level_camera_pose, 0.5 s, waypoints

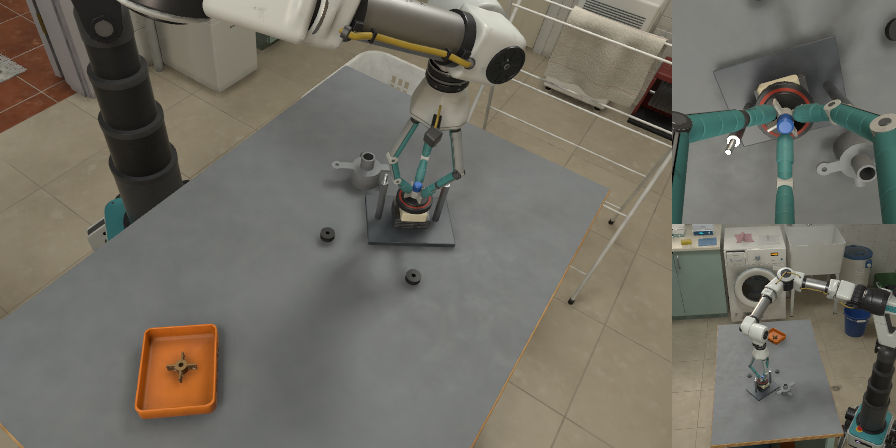R 176 609 605, 0 100 0, -71 0 71, 19, tips 0 -15 199, 13 8 199, -15 10 199. Base. Camera 706, 5 76 65, 100 -7 0
R544652401500600500429500571019t500500500i500500500m500500500 B500500500

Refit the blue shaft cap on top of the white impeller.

R544651402500600500429500571027t500496500i504502500m498500500
